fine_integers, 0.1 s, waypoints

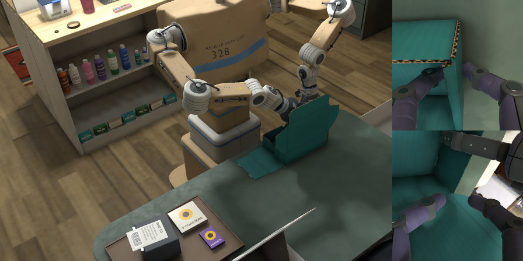R 441 94 115, 23 71 -66, -31 70 64, 25, tips 0 -22 146, 0 20 147. L 405 153 29, 25 -8 -96, 6 100 -7, 7, tips 0 11 145, 0 -12 146. Base. Camera 1356 -911 1196, -67 38 -64, 55 83 -9
44125,9422,11532,-2822,25792,10611,2523,0,-2210,14612,0,1973,14687,40453,15272,2888,746,28821,-1113,667,0,1130,14533,0,-1197,14610,0,0,0

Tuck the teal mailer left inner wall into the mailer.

45878,14107,10985,2210,26396,11618,1132,0,-1432,14558,0,1198,14581,40454,15339,2871,745,28822,-1131,129,0,695,14388,0,-356,14278,-21,1,-2
